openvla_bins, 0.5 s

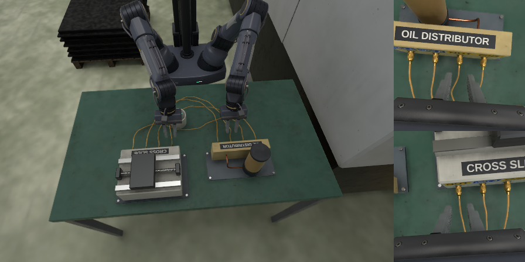R -118 14 956, 2 78 63, -100 7 -5, 28. L 159 -6 969, 3 78 62, -100 7 -5, 28. Base. Camera 1785, 0 -52 -86

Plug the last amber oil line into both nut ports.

123 59 105 127 128 128 65 124 59 104 128 128 128 65 128 128 128
